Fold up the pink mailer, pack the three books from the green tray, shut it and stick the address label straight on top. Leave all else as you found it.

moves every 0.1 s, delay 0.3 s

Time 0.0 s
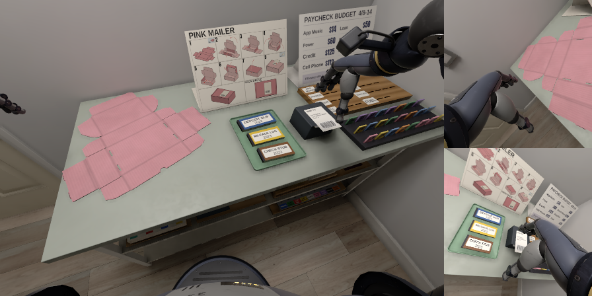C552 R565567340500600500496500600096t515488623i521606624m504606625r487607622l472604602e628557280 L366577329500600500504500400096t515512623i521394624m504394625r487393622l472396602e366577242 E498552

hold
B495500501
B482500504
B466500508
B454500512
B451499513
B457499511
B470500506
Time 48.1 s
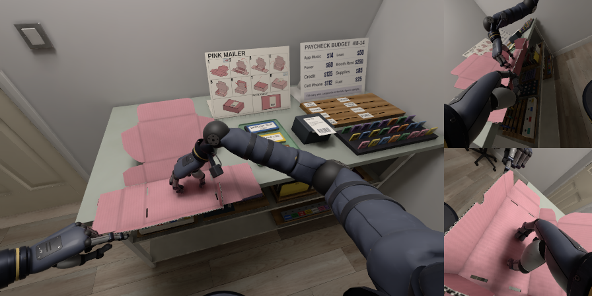C544 R474627334505600501402506482050t515513624i524579624m506578624r490540566l479539559e569592318 L424626286525594521427533440000t533422594i529390621m506459564r490462559l478463555e364547204 E488545

Ri501507503m501508502 L501499530500507500500
Ri500508503m501509502 L507500530500509500500
Ri500508503m501509503 L512501527500511500500i498498500
Ri500509502 L518503523500512500500
Ri501510502m500507502 L522505518500513500500
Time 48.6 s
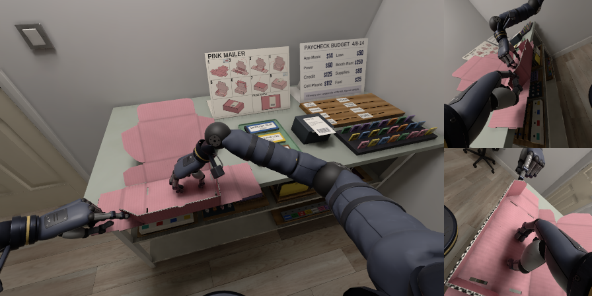C544 R474627335502600501402502482048t515513624i524577624m506577624r490540566l479539559e569593318 L421623301528594520423534446000t533422594i530392622m506459564r490462559l478463555e362556214 E488545

Ri501511501 L524506512499515500500i499497499
L525508506499516500500i500497499
Ri500512501 L524511499500516500500i501497498
L521512494500514500500i501497498
Ri500513501 L512509495500509500500i501498499
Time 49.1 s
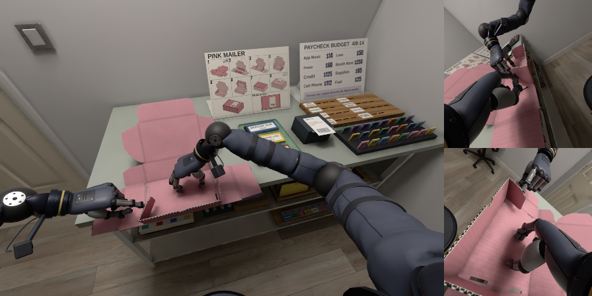C544 R474627335502600501402502482050t515513624i524577625m507580625r490540566l479539559e569593318 L430624311532594514414535464000t533422594i528391622m506459564r490462559l478463555e364570230 E488545

Li501501500
Ri501514500
Li501503501
Ri501515500 Li502502501
Rm500504502 Li502502501
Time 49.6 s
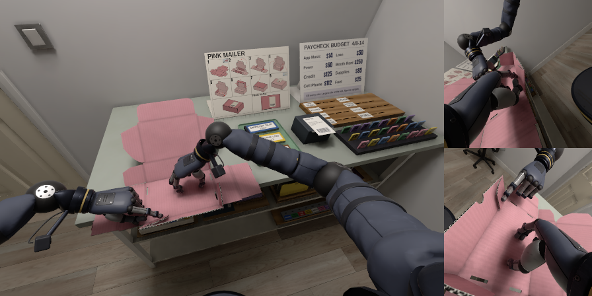C544 R474627335502600501402502481051t515513624i523578626m507581625r490540566l479539559e569593318 L440628308534594507407534485000t533422594i528387620m506459564r490462559l478463555e366576237 E488545

L498502503i501503501
Ri501515501 L497503504
Rm499504502
Ri501516500
Ri501517500m499503502 L499502503
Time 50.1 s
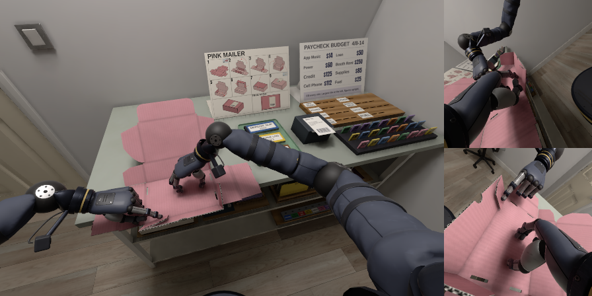C544 R474627335502600501402502481052t515513624i524578625m507582625r490540566l479539559e569593317 L440628309534594507407534484000t533422594i529389621m506459564r490462559l478463555e366576237 E488545

Li500501501
Ri501517500
Ri501518500
L497501503499499500500
Ri501519500m499502502 L490495506499494501500
L480489510499489503500i500500499
L473486510499490503500
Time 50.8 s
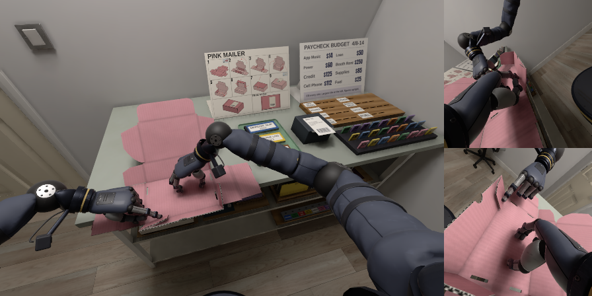C544 R474627335502600501402502481052t515513624i523578625m506582625r490540566l479539559e569593318 L440629309534594507407534485000t533422594i529391622m506459564r490462559l478463555e366576237 E488545

Ri502520499 L467487509499494501500i500499499
Rm500501502 L457491508499497501500
Ri502520499 L449496508499499502500
Ri502520499m500500502 L447499513499500502500
L449501521499500502500
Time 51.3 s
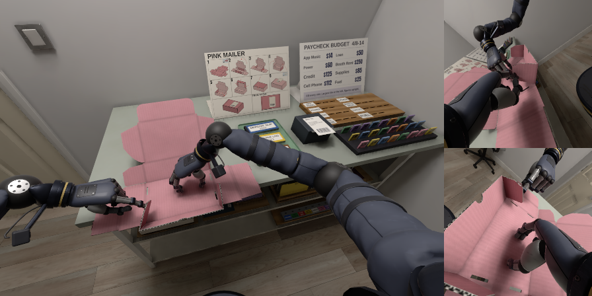C544 R474627335502600501402502481052t515513624i523579625m506582625r490540566l479539559e569593318 L429623312529595510409531472000t533422594i529391621m506459564r490462559l478463555e364571233 E488545

L453502530
Ri501517499 L458503537e507508533
Ri501516499 L468504545
L479505552500499500500
Rm499500501 L488507554500498499500
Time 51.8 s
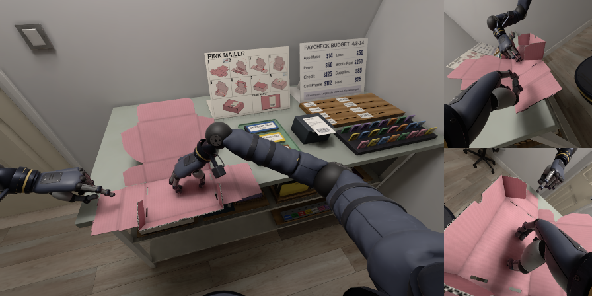C544 R474627335501600502402502481053t515513624i524582625m507581625r490540566l479539559e569593318 L401621322527596509409528471000t533422594i529391621m506459564r490462559l478463555e364571235 E488545

Ri501513500m499500502 L494509551500498499500
L507513537
Ri501512500 L521517520500501500500
Ri501512500 L528518510
Ri501511500 L529516506500502500500e504507500
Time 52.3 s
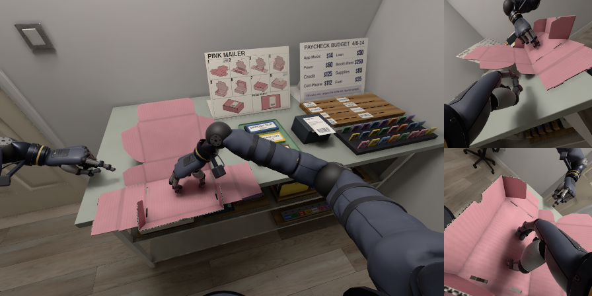C544 R474627335501600501402501481054t515513624i524584625m506581625r490540566l479539559e569593317 L393623346529595510410530469000t533422594i529391621m506459564r490462559l478463555e374576261 E488545

Ri501510500 L521505497500501501500e495501492
L513492488500500502500e486494482
Ri501509500 L506485482499500503500i500500501
L504484480499500503500
Ri501509501 L505489478499500502500
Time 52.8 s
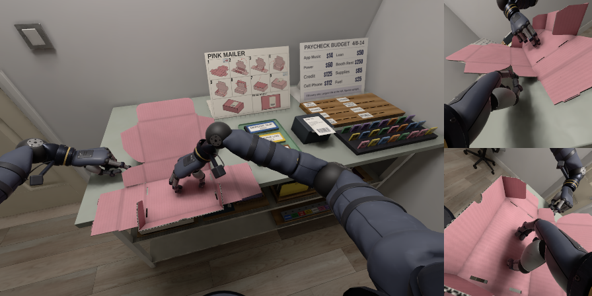C544 R474627335501600501402501481054t515513624i524583625m506580625r490540566l479539559e569593317 L406628348528596509409529471000t533422594i529391621m506459564r490462559l478463555e377580264 E488545

Ri501508501 L508496476499499500500i501499499
Rm499501502 L513502477500495498500
Ri501507500 L517505480501491496500i501498499
Rm499502501 L521506485501487496500
L524506491501484496500
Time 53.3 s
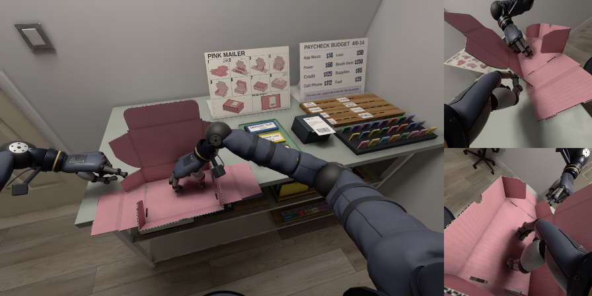C544 R474626335501600501402501481053t515513624i524583626m506580626r490540566l479539559e569593317 L410621335524597509409525469000t533422594i528392622m506459564r490462559l478463555e369575251 E488545

Ri500507500 L525504498500482497500i502498499
Ri500506500 L524504504500482499500e497491494
Ri501505501 L522506511500482500500e499493503
Ri501505501m499503502 L521508515500482500500
L518513518500484499500
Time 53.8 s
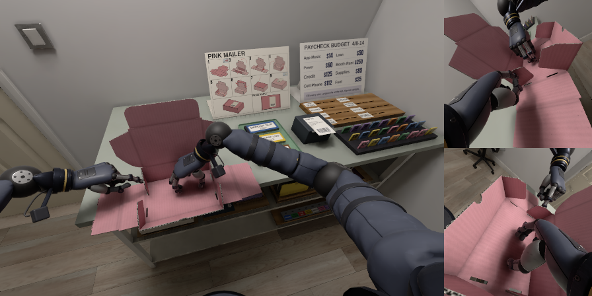C544 R474627335501600501402501481053t515513624i524583625m506580625r490540566l479539559e569593318 L422623329525595518422531445000t533422594i529391622m506459564r490462559l478463555e365573237 E488545

Ri501504501 L514517519500488499500i500499500
L508513514500493500500i499499500
L501505506i499500500
Ri501503501 L491494495501502499500
Rm500504501 L481484487502505498500i499501500
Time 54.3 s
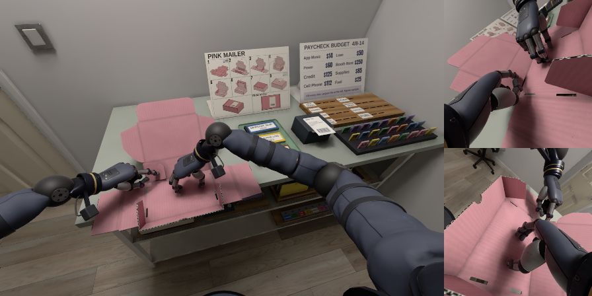C544 R474627335501600501402501481053t515513624i524582625m506580625r490540566l479539559e569593317 L432628336520595524440531426000t533422594i530389621m506459564r490462559l478463555e366573242 E488545

L473479489502508498500
Ri501502501 L470480497500510499500
Rm500505502 L470481507499510500500
Ri501501501 L472481515499509500500
L475479521500508499500
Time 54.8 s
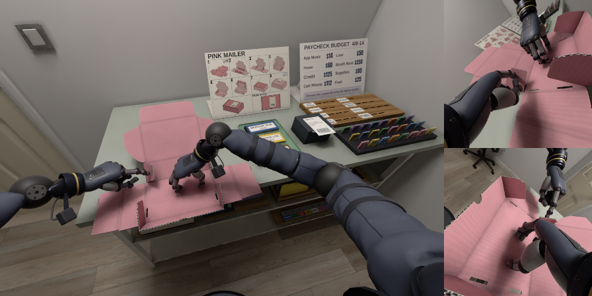C544 R474627335501600501402501482053t515513624i524582625m506580625r490540566l479539559e569593318 L424621332523594526435534432000t533422594i529390621m506459564r490462559l478463555e364570236 E488545

L480479522499507499500
Ri500500501 L489488503496509496500
Rm499506502 L499498480493511493500
L504503467492511491500
Ri500500501 L506504465491511491500
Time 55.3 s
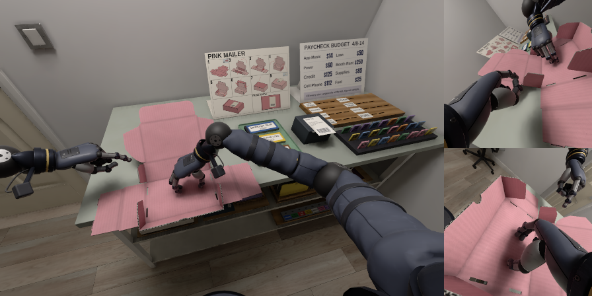C544 R474627335501600501402501482052t515513624i524582625m506579625r490540566l479539559e569593317 L413610339527594522426535442000t533422594i529390621m506459564r490462559l478463555e365570240 E488545

Ri500499501m500507502 L506504465491512491500e498498490
L506504465491512490500e498497491
L506504465490512490500e498497490
Ri500498501 L506505467491512491500
L503504480494508494500
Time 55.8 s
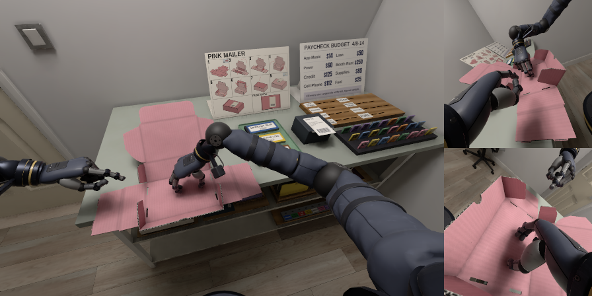C544 R474627335501600501402501482052t515513624i524582625m506579625r490540566l479539559e569593317 L416610319545589500420540454000t533422594i529390621m506459564r490462559l478463555e364570235 E488545

Rm500508501 L501502494
hold
Ri500497501
hold
L499502503
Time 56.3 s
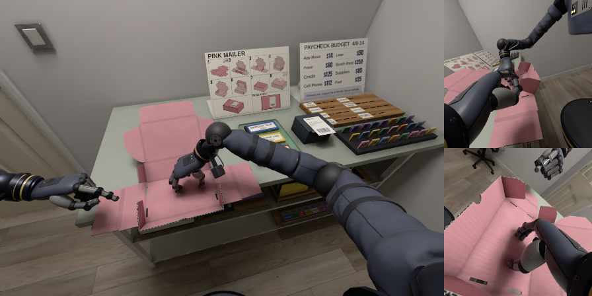C544 R474627335501600501402501482053t515513624i524582626m506580625r490540566l479539559e569593317 L418610306553583484419545461000t533422594i529390621m506459564r490462559l478463555e364569232 E488545

Rm500505502
Ri499497501 L500502503
hold
Rm500504501
Ri499497500 L499502503
Rm500503501
Ri499496500 Lt500499500i500499500
Lt508496499i500490496m500504512r500500502
Lt517488495i499483491m499484549r499499531l500501514
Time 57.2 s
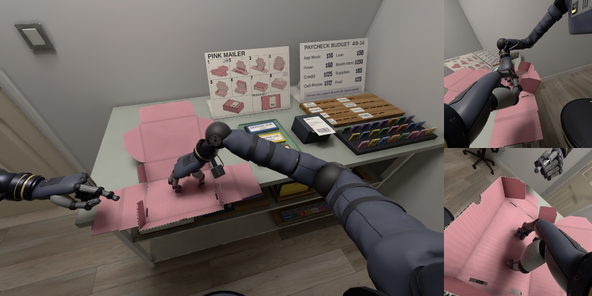C544 R473627335501600501402501482053t515513624i524581626m506582625r490540566l479539559e569593317 L419610307553583484419544461000t533422594i529390621m506459564r490462559l478463555e364569232 E488545

Rm501503501 Lt520482488i498474481m499430560r496461560l494484542
Rm501502502 Lt516480482i498480484m499393529r493403543l484439545
Lt507485483m500404488r493396506l479418517
Lt501492490i500493493l487432488
Rm501502502 Lt498496495i500496495l496470482
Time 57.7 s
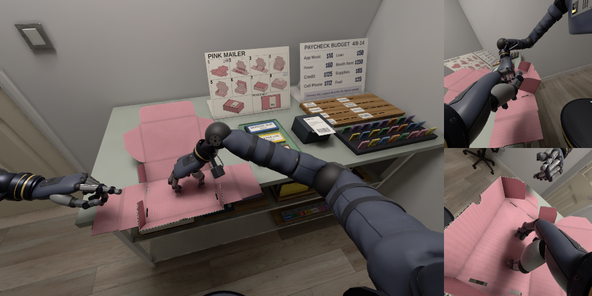C544 R473627335501600501402501482053t515513624i524580625m506581625r490540566l479539559e569593317 L419610307553583484419544461000t553408588i527367607m504421626r488447610l477458586e364569232 E488545

Lt498498500m500496495r500494494l501491491
L504502511498500500500m500498498l501497496
L513502528494500499500l501498498
L520503542492500498500t501500500r500499498
L522503547491500497500t501500500
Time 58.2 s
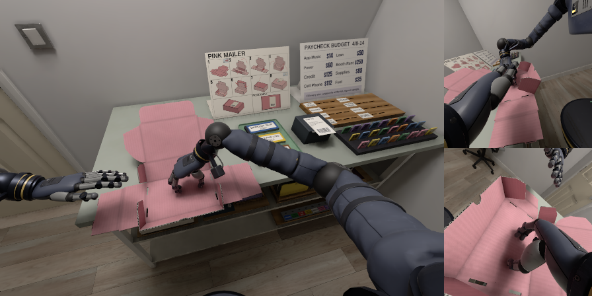C544 R473627335501600501402501482053t515513624i524580625m506581625r490540566l479539559e569593317 L419610307553583484419544461029t556396574i527357597m505348602r482355598l460379587e364569232 E488545

Rm501502502 L520506543492500498500
L517513536493500499500t499499500r500499498
L512522526495500499500t501500500e517510528
Rm502501502 L506528514e512511514
L502527503t499500500e505509501
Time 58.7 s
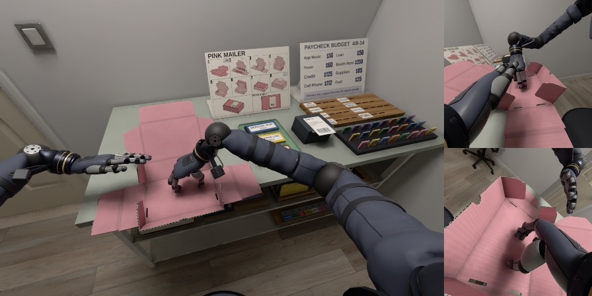C544 R473627335501600501402501482052t515513624i524580625m506581625r490540566l479539559e569593317 L429612327556578473421541455029t556396574i527357597m505346602r483357600l460377585e371578253 E488545

L501518494502499501500
Ri498498501 L502509490503499501500
L503506489503500501500r500499498
L502506491r499498497
L501506496500500500500r499498496
